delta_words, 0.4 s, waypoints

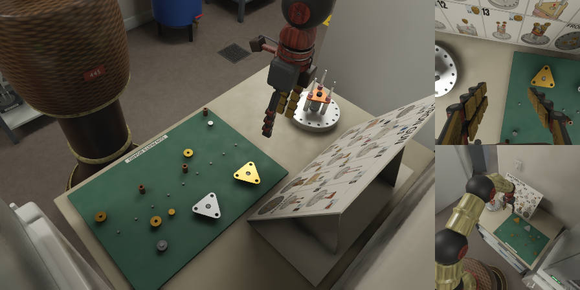R 150 529 505, -1 100 1, -59 0 -81, 72. Base. Camera 666, 2 78 63, 100 -2 0

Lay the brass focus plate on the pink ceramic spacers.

R left 51 down 29 near 62 tipnear 1 cw 33 B500500500
